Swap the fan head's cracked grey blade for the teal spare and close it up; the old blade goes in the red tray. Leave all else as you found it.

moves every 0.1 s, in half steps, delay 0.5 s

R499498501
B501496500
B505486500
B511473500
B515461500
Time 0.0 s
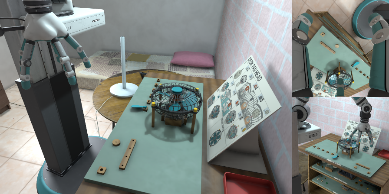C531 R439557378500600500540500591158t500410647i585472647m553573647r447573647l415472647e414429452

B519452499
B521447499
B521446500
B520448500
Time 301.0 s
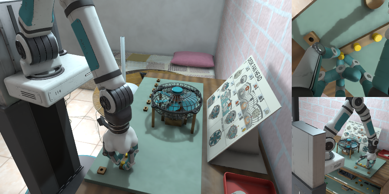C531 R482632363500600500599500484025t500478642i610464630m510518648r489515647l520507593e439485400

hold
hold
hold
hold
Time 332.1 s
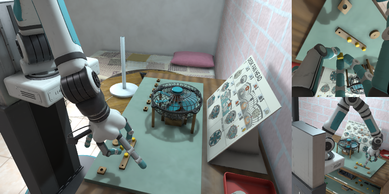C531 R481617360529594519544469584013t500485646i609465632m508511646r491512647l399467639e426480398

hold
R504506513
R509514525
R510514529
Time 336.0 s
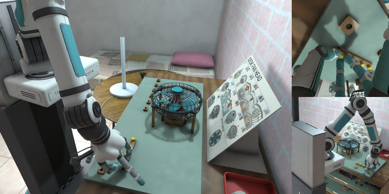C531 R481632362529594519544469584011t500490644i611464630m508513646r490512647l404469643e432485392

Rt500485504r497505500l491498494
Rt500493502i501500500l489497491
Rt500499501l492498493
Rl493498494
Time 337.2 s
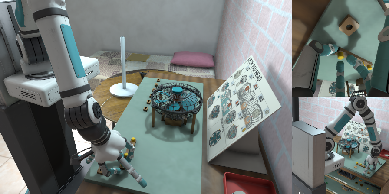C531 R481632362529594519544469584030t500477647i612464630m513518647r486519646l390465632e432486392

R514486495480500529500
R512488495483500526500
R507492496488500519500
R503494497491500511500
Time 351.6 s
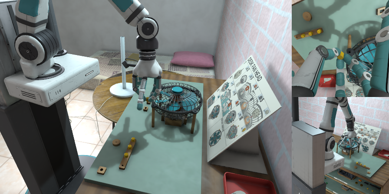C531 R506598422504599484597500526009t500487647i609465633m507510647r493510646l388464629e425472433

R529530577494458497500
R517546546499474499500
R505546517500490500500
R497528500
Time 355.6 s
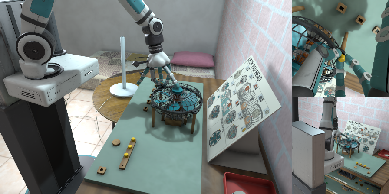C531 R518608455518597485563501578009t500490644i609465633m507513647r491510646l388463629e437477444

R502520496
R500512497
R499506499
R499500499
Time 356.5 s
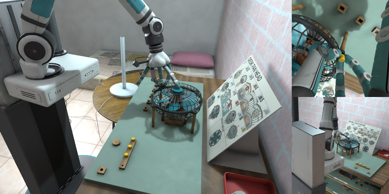C531 R518608455517597485562501578009t500489645i609465633m507513647r492510646l388463629e436477444

R497480500
hold
R497496500
hold
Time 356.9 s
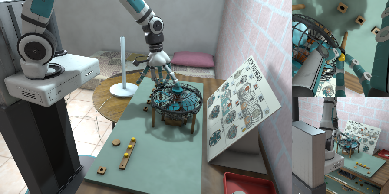C531 R518606455517597485562501579009t500489645i609465633m508512648r492510646l388463629e435476444

hold
R499472499
R497444494500502500500
R486436472504514499500
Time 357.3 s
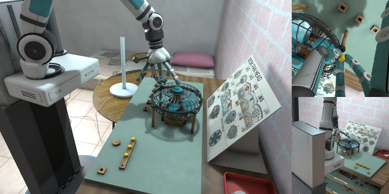C531 R518604455517597485562501579009t500489645i609465633m508512648r492510647l388463629e434475443

R475448445506530497500
R464480419509542498500
R458512403510550499500
R459526397510554499500
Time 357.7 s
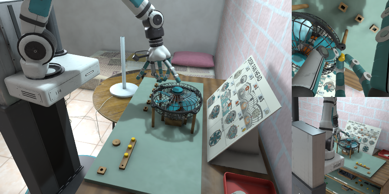C531 R518598455517597485562501578009t500489645i609465633m508512648r492510647l388463629e430474442

R457528399509556498500
R456528397507556499500
R456528397507556499500
R456528397507554499500
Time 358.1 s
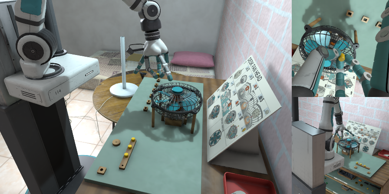C531 R511593439514598487583495556009t500489645i609465633m508512648r492510647l388463629e421471436

R456528397507554499500
R456526397506556500500
R456528397504556502500
R457528396503556500500
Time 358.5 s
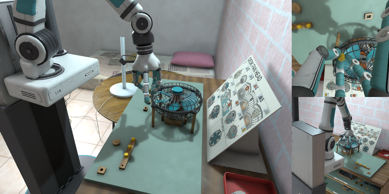C531 R502599416510599489598492516009t500489645i609465633m508512648r492510647l388463629e419470432

R457528396503556500500
R457528399503554500500
R458534403503552500500
R465554416501546501500
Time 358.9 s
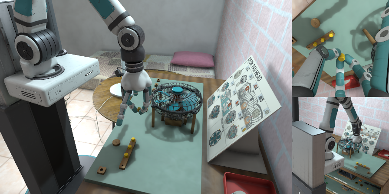C531 R492606393506599491596492473009t500489645i609465633m508512648r492510647l388463629e422471425

R474572435500534503500
R485568465499518501500
R495552488
R497528500499502499500
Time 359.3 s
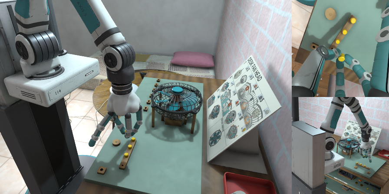C531 R483613371503600493576494436009t500489645i609465633m508512648r492510647l388463629e426474415

hold
hold
hold
R508510503
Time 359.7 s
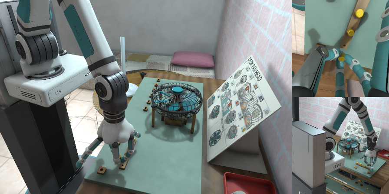C531 R479627362500600493565495424009t500489645i609465633m508512648r492510647l388463629e435481404

R515520508
R511516506
R501508501
R497504500500498500500
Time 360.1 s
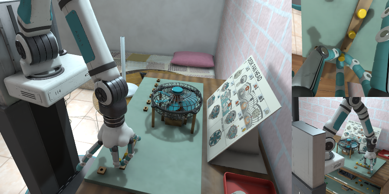C531 R479628362501600493564494423009t500489645i609465633m508512648r492510647l388463629e435481404

hold
R500504500
hold
R499504499
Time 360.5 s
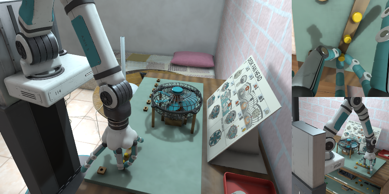C531 R482632363501600493564494423009t500489645i609465633m508512648r492510647l388463629e439483402

hold
hold
R500502500t500504498i501500499m497495497r502497498
R500500500t500499500i501500500m500499500r500499500
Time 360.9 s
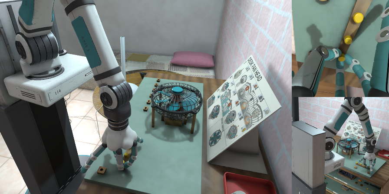C531 R481632363501600493565495424009t500489645i609465633m508512648r492510647l388463629e439484402

Rm501500500r500501500
Ri501500499
Ri500499500
Rm499499500r500499500
Rt500501500i499500501m499499499
hold
Rr501499499
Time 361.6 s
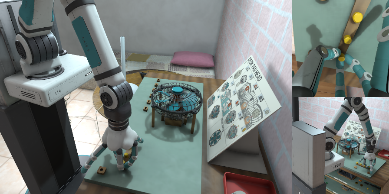C531 R482632363501600493565495424012t500488645i609465633m508514648r491511647l388463629e439484402

Rm499498499r501498499
Ri501500500
R499502501r501498499
R499504501
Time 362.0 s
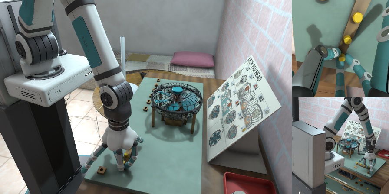C531 R482632363501600493565494424012t500489645i609464633m508514648r491511647l388463629e439484402

R499506501m499497499
hold
hold
R497504500t500497501m500498499r500500499
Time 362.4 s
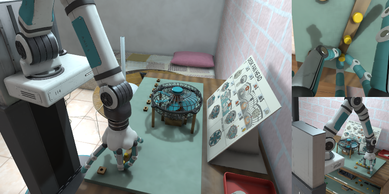C531 R482632363501600493565494424012t500489645i608465633m508514648r491511647l388463629e439484402

Rt500494501m501500499r499502498
Rt500494501m502501498r498502498
R497502500t500493502r498502499
Rt500493502m501501499r499502501
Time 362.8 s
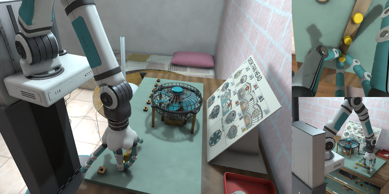C531 R482632363501600493565495424011t500490645i608465633m508514648r491511647l388463629e439484402

Rt500493503m501502501
hold
Rt500494503m500501501
hold
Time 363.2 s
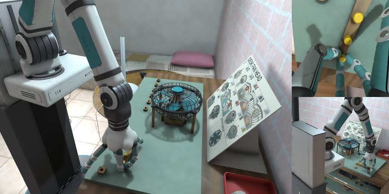C531 R482632363501600493565494424015t500488644i608465633m510515646r490512645l388463629e439484402

Rt500491504i502499498m501501500r499502500
R497498500t500493503i503499497
R500492500t500500501i504499496m501500499l499500500
R501492501498502507500t500503499
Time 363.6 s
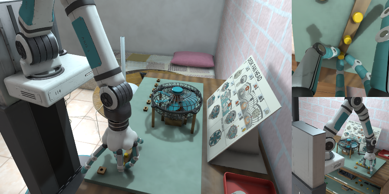C531 R482632363501600493565494424018t500485644i608465633m511516647r489514646l388463629e439484402

R501496501498502513500
R503496500498500515500i503499498
R503496500498500515500
Ri504499496
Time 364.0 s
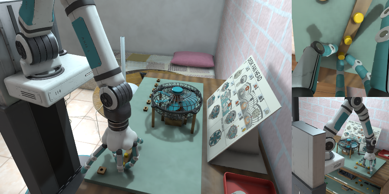C531 R482632363501600493565494424025t500478648i609465633m511517647r488515646l387463629e439484402

R499500501
hold
R497500500
hold
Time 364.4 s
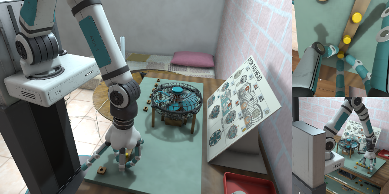C531 R482631363490599492564500423023t500481646i610464632m511516646r488516646l387463629e442485403

hold
Rt500501500m500499500r501499500
Rt500505500m498496500r503497500
hold
Rt500505500m497496500r503496500
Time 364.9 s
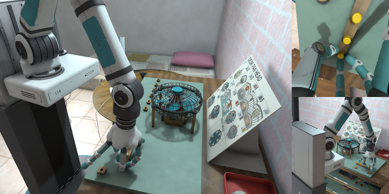C531 R482632363489599491564501423023t500481646i613464629m511516646r488516646l387463629e443485403

Rt500501499m499499499r501499499
Rt500505498i497501503m497496498r503496498l502500502
Rt500501500i500499500m499498500r501498500l501500500
Rt500503499i499500501m498498499r502498499l501500501
Rt500507496i495501504m496495497r504495497l503501502
Rt500510494i494502505m494493495r505493495l506502505
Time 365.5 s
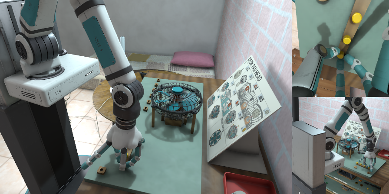C531 R482632363489599491564501423014t500486646i613464629m509512646r491512646l387463629e443485403

Ri494502505m495493495
Rt500513492i494502505m493490493r507490493l506502505
Rt500525482i494502505m486480484r514481484l506502505
Rt500536466i494502504m479472471r521472471l506502504
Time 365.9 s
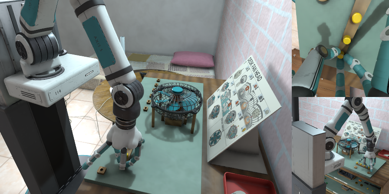C531 R482632363489599491564501423011t500487646i612463630m509511646r492511646l388463630e443485403

Rt500537464i494502504m478471469r521471469l506502504
Rt500536465i494502504r521471469l506502504
Ri493502504l507502504
Rt500534467r522471469l506502504
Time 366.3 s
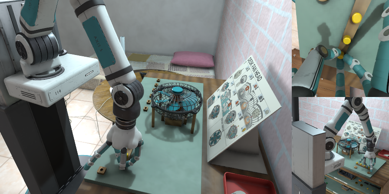C531 R482632363489599491564501423009t500489645i605466636m508511646r492510645l395466636e443485403

Rm478470468l505502503
Ri496502502l504502502
Ri508498494l491497493
Ri516495488l485495489
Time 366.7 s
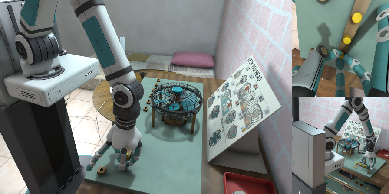C531 R482632363489599491564501423007t500491644i597468641m508511645r493510645l402468641e443485403

Ri518494487l482494487
Ri513496490l487496490
hold
hold
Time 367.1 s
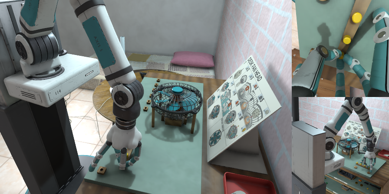C531 R482632363489599491564501423007t500491644i592470644m508510645r493510645l409470644e443485403

hold
hold
hold
hold
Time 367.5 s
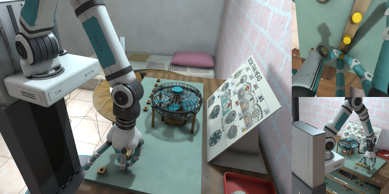C531 R482632363489599491564501423007t500491644i610464631m508510645r493510645l390464631e443485403

R499504501
R499508501
R499512501
R497516500
R497522500
R497526500
R497528500
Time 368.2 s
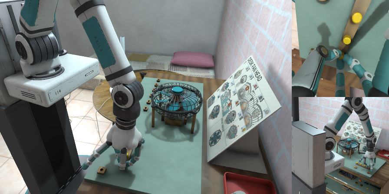C531 R482632363489599491564501423007t500491644i612464629m507510645r493510645l388464629e443486402

hold
R497530500
hold
hold
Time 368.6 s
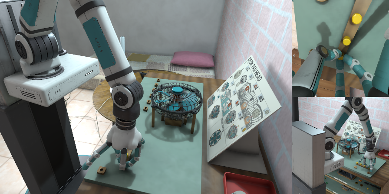C531 R482632363490599491564500423007t500490644i612464629m507511645r492509645l388464629e443486402

R497522500
R497514500
R497506500
R497500500
R497498500
R497494500
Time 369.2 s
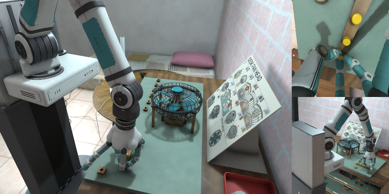C531 R482633363490599491564499424007t500490643i612464629m507511645r492509645l388464629e443486402

R497492500
R497492500
R497494500
hold
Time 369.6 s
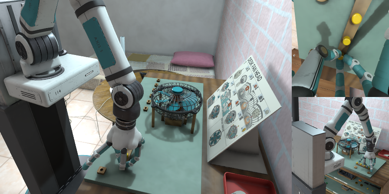C531 R482632363489599491564500424007t500490643i612464629m507510645r492510645l388464629e443486403

hold
hold
R499478501
R500452503
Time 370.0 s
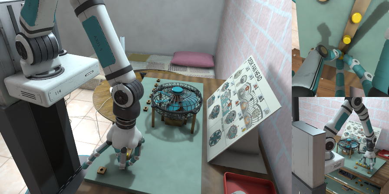C531 R482631363489599491564501423007t500490643i612464629m507510645r492510645l388464629e442485403

R504426510500494500500
R509414525500486500500
R521430556501470499500
R532454587503454497500
R539466600503446497500
